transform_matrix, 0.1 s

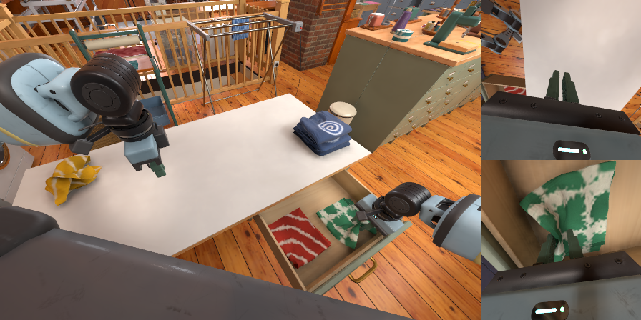R 479 -353 714, 4 4 -100, 78 62 6, 24. L 383 260 989, -1 2 -100, 81 59 0, 8. Base. Head 12 50. Camera 184 16 1318, 63 13 -77, 21 -98 0
right matrix: -0.626 0.779 0.041 0.479 0.780 0.625 0.041 -0.353 0.006 0.058 -0.998 0.714; gripper: 0.024
left matrix: -0.586 0.810 -0.005 0.383 0.810 0.586 0.016 0.260 0.016 0.005 -1.000 0.989; gripper: 0.008
base: 0.000 0.000 0.000
head: 0.211 0.874

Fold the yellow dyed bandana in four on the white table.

right matrix: -0.633 0.774 0.030 0.477 0.774 0.632 0.030 -0.355 0.004 0.043 -0.999 0.720
left gripper: 0.009
